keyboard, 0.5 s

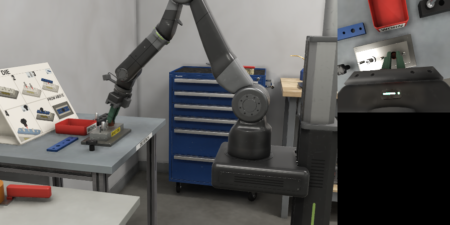R -230 360 1474, -38 91 16, 38 0 92, 13. Base. Camera 428, 0 22 98, 100 0 0

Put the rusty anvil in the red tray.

> a16 r51 w6 x6
